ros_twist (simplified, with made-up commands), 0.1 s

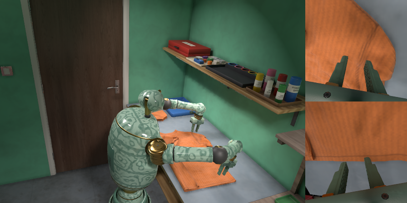R 544 -250 78, -29 -1 -96, 96 1 -29, 33. L 628 260 83, -14 -1 -99, 99 1 -14, 33. Base. Camera -327 -1183 1107, 33 85 -42, 94 -34 5

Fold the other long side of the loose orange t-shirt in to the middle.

right_twist: {linear: {x: 0.000, y: 0.000, z: 0.000}, angular: {x: 0.00, y: 0.00, z: 0.00}}
right_gripper: {position: 0.033}
left_twist: {linear: {x: 0.000, y: 0.000, z: 0.000}, angular: {x: 0.00, y: 0.00, z: 0.00}}
left_gripper: {position: 0.033}
cmd_vel: {linear: {x: 0.067, y: -0.004}, angular: {z: 0.00}}
